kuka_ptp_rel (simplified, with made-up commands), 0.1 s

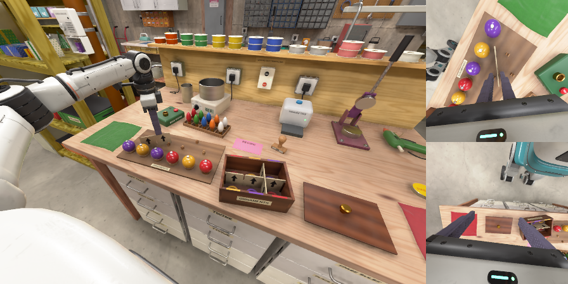R joints 142 52 -100 107 131 -111 60, 332 -242 331, 0 0 -100, 0 100 0, 128. L joints 92 65 -85 73 89 -96 -34, 498 489 91, 0 0 -100, 67 74 0, 20. Torso joints 386. Base. Camera 145 40 464, 68 36 -64, 47 -88 0

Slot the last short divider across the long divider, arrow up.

R: PTP_REL {A1 -0.03, A2 -0.06, A3 -0.01, A4 -0.06, A5 -0.01, A6 0.01, A7 -0.02}
L: PTP_REL {A1 -1.36, A2 -0.03, A3 -0.13, A4 -0.24, A5 -0.16, A6 1.47, A7 -1.73}
